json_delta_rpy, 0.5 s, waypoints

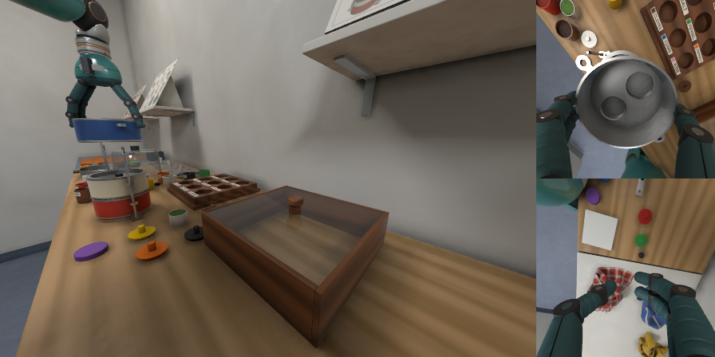R 290 -296 283, 0 0 -100, 97 24 -1, 24, tips 0 -21 145, 12 20 146, -12 20 147. L 214 699 258, -1 -2 -100, 83 -56 0, 125, tips 0 73 146, 12 -69 147, -12 -69 147. Base. Head 46 14. Camera 173 67 230, 68 70 -25, 72 -70 0

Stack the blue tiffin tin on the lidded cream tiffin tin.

{"right": {"position": {"x": 0.1, "y": -0.3, "z": -0.2}, "thumb": {"thumb_x": 0.0, "thumb_y": 0.3, "thumb_z": -0.1}, "index": {"index_x": 0.0, "index_y": 0.8, "index_z": 0.4}, "middle": {"middle_x": 0.0, "middle_y": 0.3, "middle_z": 0.1}}, "left": {"position": {"x": -1.9, "y": 12.4, "z": -2.1}, "rotation": {"roll": 0.7, "pitch": 0.1, "yaw": 0.2}, "grip": 0.87, "thumb": {"thumb_x": 0.0, "thumb_y": -23.8, "thumb_z": 5.7}, "index": {"index_x": 0.0, "index_y": 19.8, "index_z": 4.0}, "middle": {"middle_x": 0.0, "middle_y": 18.9, "middle_z": 3.9}}, "base": {"forward": -0.2, "left": -0.1, "turn_left": 0.0}, "head": {"pan": -0.1, "tilt": 0.0}}
